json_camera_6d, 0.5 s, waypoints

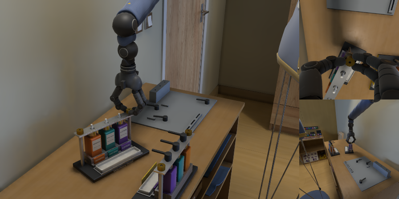R -85 51 1459, -1 90 43, 91 19 -37, 14, tips 0 -20 158, 15 17 160, -15 17 160. Base. Camera 841, 1 -90 -43
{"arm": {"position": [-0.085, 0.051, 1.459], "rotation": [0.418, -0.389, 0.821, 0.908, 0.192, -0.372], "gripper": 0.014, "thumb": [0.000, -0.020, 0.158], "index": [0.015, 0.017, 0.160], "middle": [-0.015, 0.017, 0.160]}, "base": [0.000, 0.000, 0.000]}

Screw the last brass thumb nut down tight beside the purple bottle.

{"arm": {"position": [-0.083, 0.050, 1.459], "rotation": [0.981, -0.080, 0.178, 0.195, 0.426, -0.884], "gripper": 0.000, "thumb": [0.000, -0.015, 0.156], "index": [0.015, 0.013, 0.158], "middle": [-0.015, 0.013, 0.158]}, "base": [0.000, 0.000, 0.000]}
